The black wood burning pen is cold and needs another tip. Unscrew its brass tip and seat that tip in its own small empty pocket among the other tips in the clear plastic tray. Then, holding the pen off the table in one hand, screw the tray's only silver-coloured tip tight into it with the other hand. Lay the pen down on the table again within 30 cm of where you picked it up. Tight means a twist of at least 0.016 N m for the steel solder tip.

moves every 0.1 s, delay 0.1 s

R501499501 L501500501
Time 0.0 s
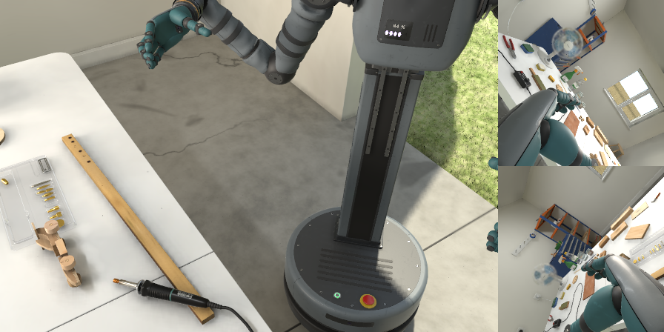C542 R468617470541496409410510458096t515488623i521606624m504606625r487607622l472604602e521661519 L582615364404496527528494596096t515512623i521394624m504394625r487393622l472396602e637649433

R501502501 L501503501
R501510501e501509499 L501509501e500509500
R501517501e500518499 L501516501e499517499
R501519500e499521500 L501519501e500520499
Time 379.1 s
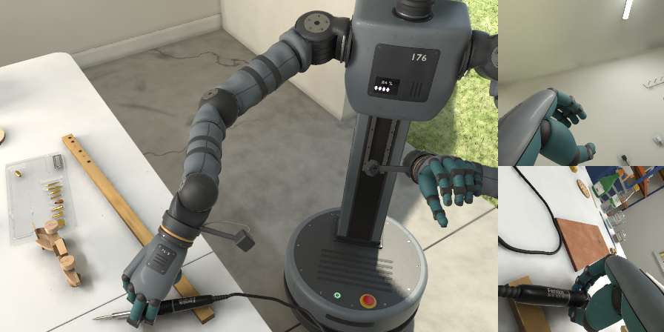C542 R461687368471596501461489409023t514525624i523558625m506567625r490543556l478542551e487647457 L582651392497509400503600508039t515480624i521426626m504426625r488426621l472424609e651682440

Rt501509498
hold
hold
R499498501499500502500
R497496501499500503500
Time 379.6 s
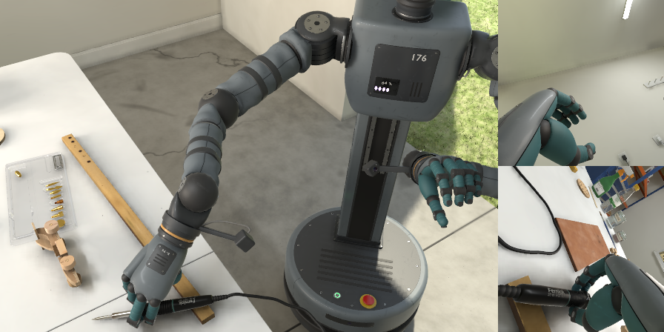C542 R461687368470595501461489409022t514525624i523558625m506567625r490543556l478542551e487648458 L582651392497508400503600508039t515480624i521426626m504426625r488426621l472424609e652682440

R494496501499500503500
R493496501499500503500
R492497501499500503500
R491498500499500502500
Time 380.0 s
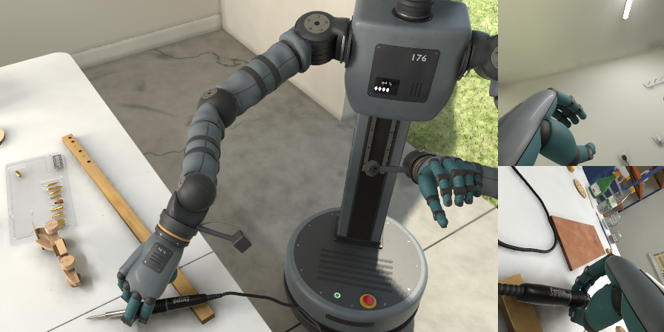C542 R457686368466594499462486409022t514525624i523558625m506567625r490543556l478542551e487647458 L582651392497509400503600508039t515480624i521426626m504426625r488426621l472424609e652682440

R490499500499500501500
R490498500499500501500
R490498500499500502500
R490499500
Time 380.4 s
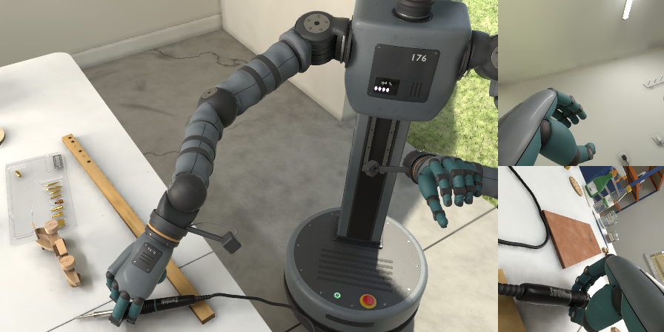C542 R453686368465594498462484409022t514525624i523558625m506567625r490543556l478542551e487647458 L582651392497509400503600508039t515480624i521426626m504426625r488426621l472424609e652682440

R490499500499500501500
R490499501499500501500t502509499
R490499501
R490499501500500502500
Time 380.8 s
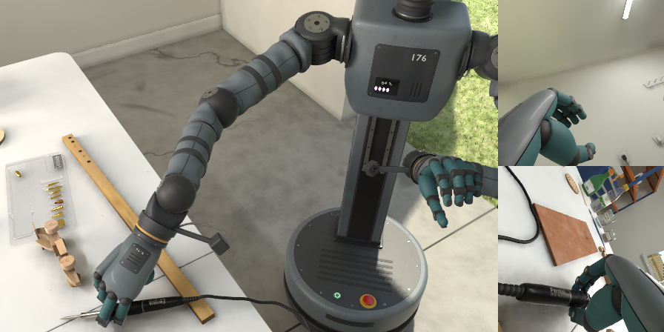C542 R447686367463593497463482409022t514525624i523558625m506567625r490543556l478542551e488646457 L582651392497509400503600508039t515480624i521426626m504426625r488426621l472424609e652682440

R492500500
R494500500499500501500
R495500500
R496501501
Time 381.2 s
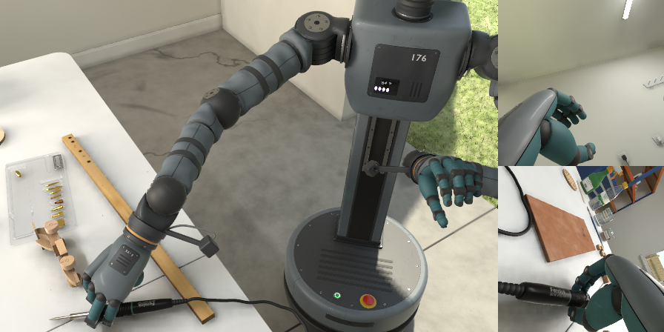C542 R443686367462592497463481409023t515525625i523558625m506567625r490543556l478542551e489646455 L582651392497509400503600508039t515480624i521426626m504426625r488426621l472424609e652682440

R497502501
R498502501
R499501502
hold
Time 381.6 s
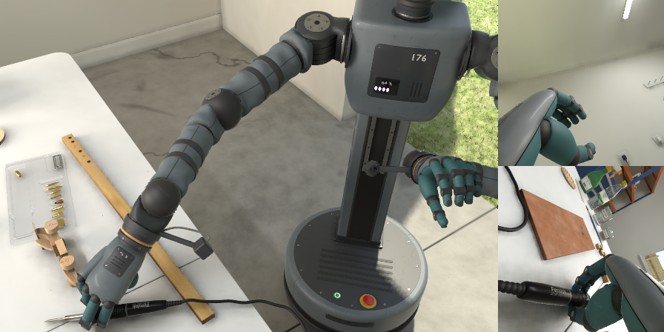C542 R441687367461592496463481409022t515525625i523558625m506567625r490543556l478542551e489646454 L582651392497509400503600508039t515480624i521426626m504426625r488426621l472424609e652682440

hold
hold
R501501501
R501502501
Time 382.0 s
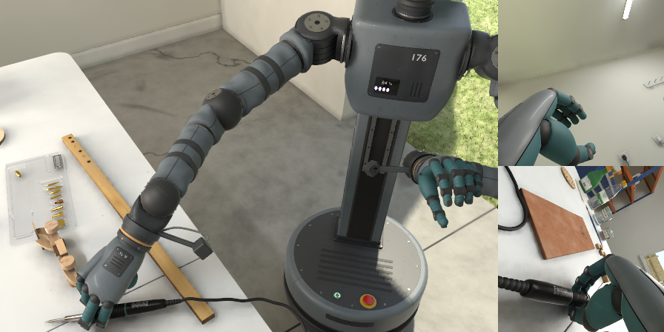C542 R441687367461592496463481409022t515525624i523557625m506567625r490543556l478542551e489646454 L582651392497509400503600508039t515480624i521426626m504426625r488426621l472424609e652682440

hold
R501502502
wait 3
Rt501507498i500498499m500496499
Rt500502500i500499500m500499500
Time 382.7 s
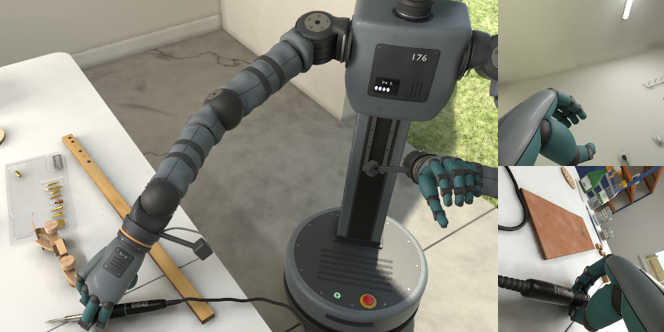C542 R441687367461592496463481409021t514526624i523557625m506567625r490543556l478542551e490646454 L582651392497509400503600508039t515480624i521426626m504426625r488426621l472424609e652682440

Rt500499500i500501500m500501500
R501502502t500498500i500501500m500501500
Rt500497500i500502500m500502500
Ri500503500m500502500
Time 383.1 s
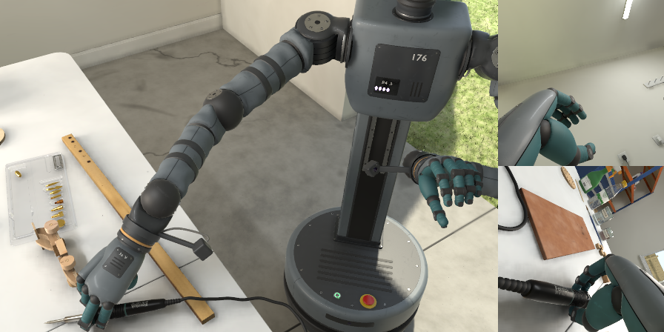C542 R441687366461592496463481409023t514525624i524558625m506568625r490543556l478542551e490646454 L582651392497509400503600508039t515480624i521426626m504426625r488426621l472424609e652682440

Rt501496501m500502500
hold
Rt501493501i500502500m500503500
Rt502492500i500508500m500504500r500499504l500500502
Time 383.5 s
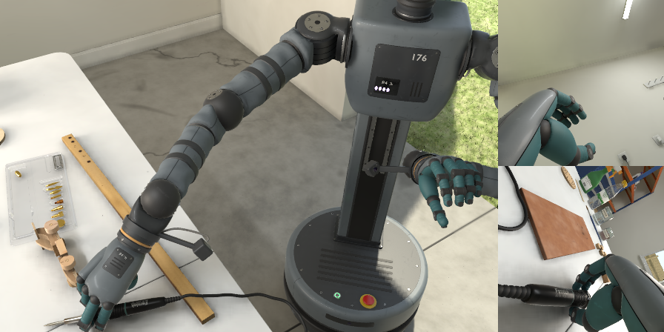C542 R441688366461592496463481409026t513525624i524561625m506570625r490543556l478542551e490646454 L582651392497509400503600508039t515480624i521426626m504426625r488426621l472424609e652682440

Rt503491500i500509500m500504500l501498505
Ri500508500m500501500r500497504l500499503
Rt504490501i500507500m500501500r500499505l501497504
Rt504490501r500499505l501498503
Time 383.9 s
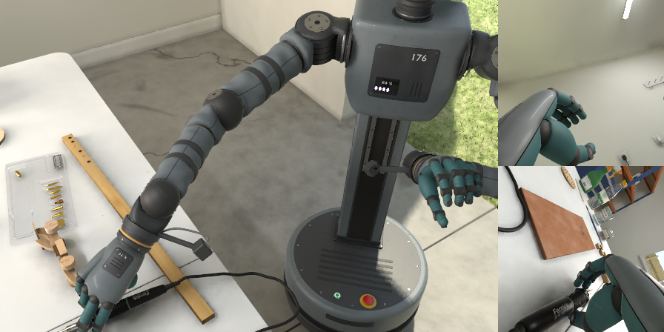C542 R441687366461592496463481409036t513521623i524570625m506574625r490541560l478540555e490646454 L582651392497509400503600508039t515480624i521426626m504426625r488426621l472424609e652682440

Rt504488501i500505500m500503500l501499504
Rt504488501l500500502
Rt504488500r500500501
Rt504490500l500500501
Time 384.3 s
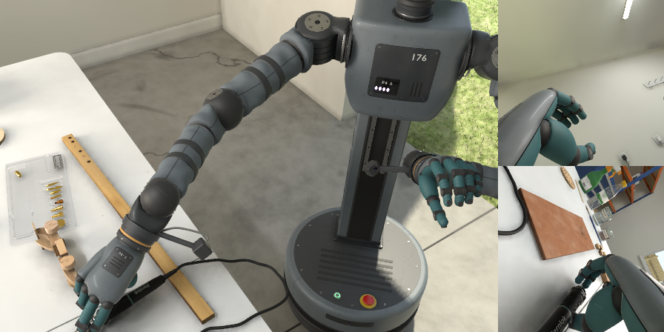C542 R441687366461592496463481409045t514516624i524576625m506577625r490540565l479539559e490645454 L582651392497509400503600508039t515480624i521426626m504426625r488426621l472424609e652682440

Rt505491500
hold
Rt505493501
Rt505491501i500503500m500502500
hold
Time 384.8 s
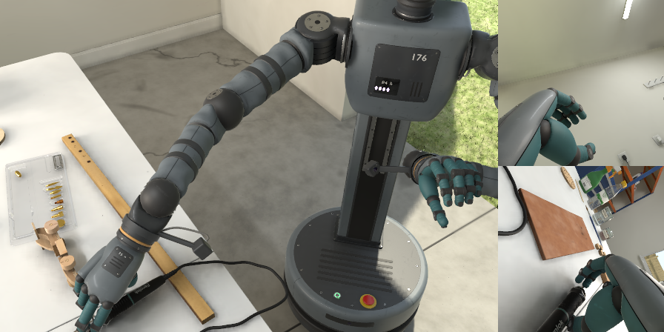C542 R441687366461592496463481409050t514512624i524576625m506577625r490540566l479539560e490645454 L582651392497509400503600508039t515480624i521426626m504426625r488426621l472424609e652682440

R502503503t505489500i500505500m500504500
R501502503
R501502502t505489499i500504500m500504500
R501501502t504490499i500503500m500504500
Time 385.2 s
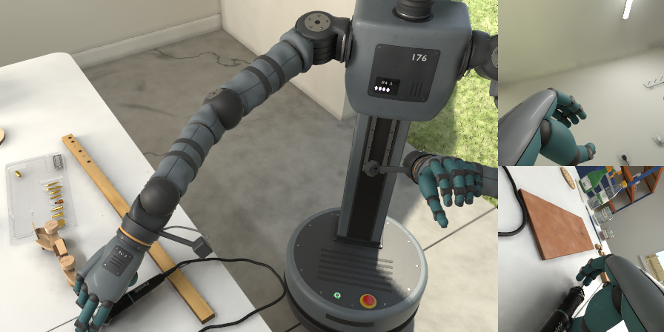C542 R441686367461592497463481409060t516507624i524582625m506582625r490540566l479539560e490645454 L582651392497509400503600508039t515480624i521426626m504426625r488426621l472424609e652682440

R502500502t504489499i500504500m500505500
Ri500504500
R501499501t502493500i500504500m500504500 L501499501
R501498502t501496500m500502500
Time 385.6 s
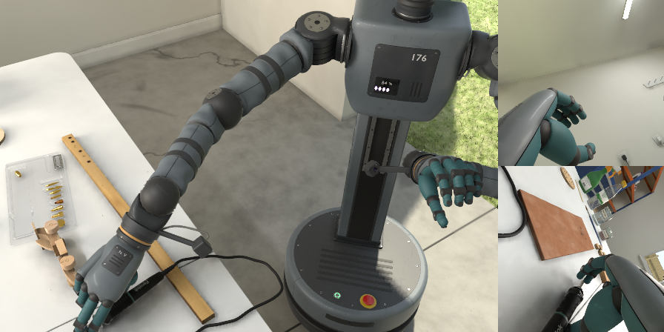C542 R441686367461592497463481409073t518499624i524586625m506586625r490540566l479539560e489645454 L582651392497509400503600508039t515480624i521426626m504426625r488426621l472424609e652682440

Rt500499500
R502498501t498503500
Rt497507500
Rt497508500
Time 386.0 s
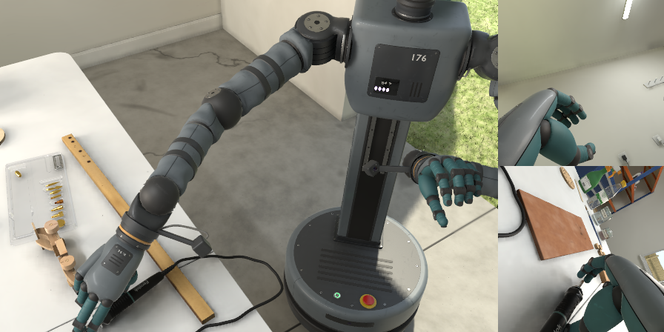C542 R441686367461592497463481409075t518498624i524588625m506588625r490540566l479539560e489645454 L582651392497509400503600508039t515480624i521426626m504426625r488426621l472424609e652682440

Rt498507500
hold
hold
R501491503
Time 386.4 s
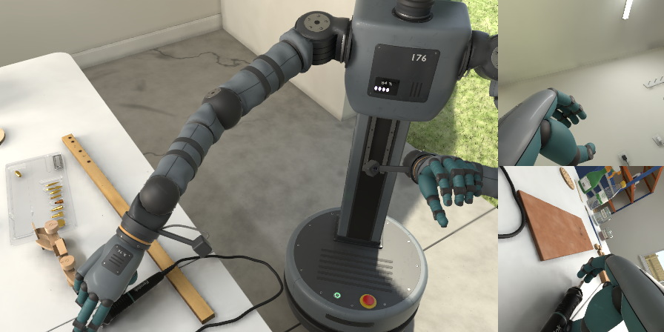C542 R441686367461592497463481409067t515505624i524588625m506588625r490540566l479539560e489645454 L582651392497509400503600508039t515480624i521426626m504426625r488426621l472424609e652682440

R500483503
R500479504
R501479505
R505478508
